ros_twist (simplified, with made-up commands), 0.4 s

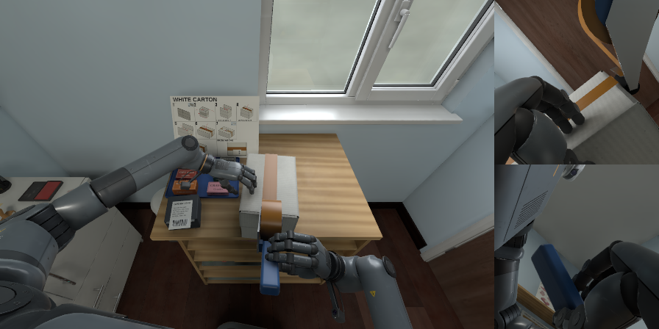R 278 -17 322, -4 100 0, 1 0 100, 14, tips 26 29 123, 25 65 125, 6 54 122, -13 56 119. L 522 92 196, 2 -42 -91, -4 90 -43, 45, tips 17 -16 124, 26 -78 125, 6 -78 125, -15 -78 121. Base. Camera 125 12 770, 66 11 -74, 16 -99 0

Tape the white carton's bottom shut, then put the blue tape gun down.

right_twist: {linear: {x: -0.001, y: 0.001, z: -0.026}, angular: {x: 0.00, y: 0.00, z: 0.00}}
right_gripper: {position: 0.000}
right_thumb: {thumb_x: 0.000, thumb_y: 0.000, thumb_z: 0.000}
right_index: {index_x: 0.000, index_y: 0.000, index_z: 0.000}
right_middle: {middle_x: 0.000, middle_y: 0.000, middle_z: 0.000}
right_ring: {ring_x: 0.000, ring_y: 0.000, ring_z: 0.000}
left_twist: {linear: {x: 0.000, y: 0.000, z: 0.000}, angular: {x: 0.00, y: 0.00, z: 0.00}}
left_gripper: {position: 0.042}
left_thumb: {thumb_x: 0.000, thumb_y: 0.000, thumb_z: 0.000}
left_index: {index_x: 0.000, index_y: 0.000, index_z: 0.000}
left_middle: {middle_x: 0.000, middle_y: 0.000, middle_z: 0.000}
left_ring: {ring_x: 0.000, ring_y: 0.000, ring_z: 0.000}
cmd_vel: {linear: {x: 0.000, y: 0.000}, angular: {z: 0.000}}
